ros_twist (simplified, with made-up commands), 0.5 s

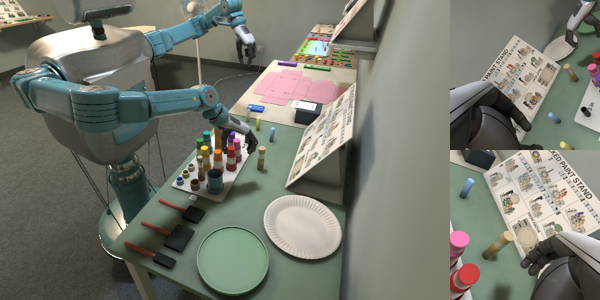R 581 27 904, 2 -3 -100, 84 54 0, 64, tips 15 7 124, 21 86 125, 4 86 125. L 448 386 1073, 0 0 -100, -93 38 0, 12, tips 15 -28 124, 15 -66 125, 6 -43 74. Base. Camera 854 -592 1419, -37 71 -61, 89 45 -1

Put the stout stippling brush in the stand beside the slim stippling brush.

right_twist: {linear: {x: 0.091, y: 0.163, z: -0.007}, angular: {x: 0.05, y: 0.03, z: 0.00}}
right_gripper: {position: 0.064}
right_thumb: {thumb_x: 0.000, thumb_y: 0.000, thumb_z: 0.000}
right_index: {index_x: 0.000, index_y: 0.000, index_z: 0.000}
right_middle: {middle_x: 0.000, middle_y: 0.000, middle_z: 0.000}
left_twist: {linear: {x: 0.000, y: 0.000, z: 0.000}, angular: {x: 0.00, y: 0.00, z: 0.00}}
left_gripper: {position: 0.012}
left_thumb: {thumb_x: 0.000, thumb_y: 0.000, thumb_z: 0.000}
left_index: {index_x: 0.000, index_y: 0.000, index_z: 0.000}
left_middle: {middle_x: 0.000, middle_y: 0.000, middle_z: 0.000}
cmd_vel: {linear: {x: 0.000, y: 0.000}, angular: {z: 0.000}}
